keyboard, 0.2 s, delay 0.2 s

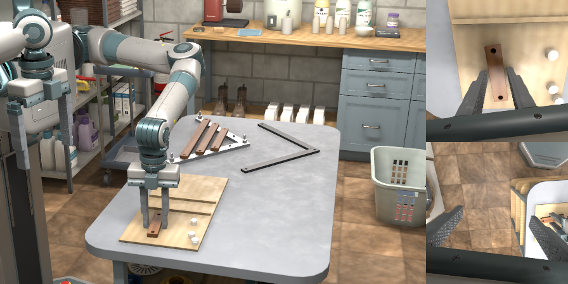R -349 491 1135, 0 100 0, 43 0 90, 128. L -146 794 1358, 0 100 0, 100 0 -9, 39. Base. Camera 815, 0 38 92, 100 -1 0

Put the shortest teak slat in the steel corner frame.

L> x39
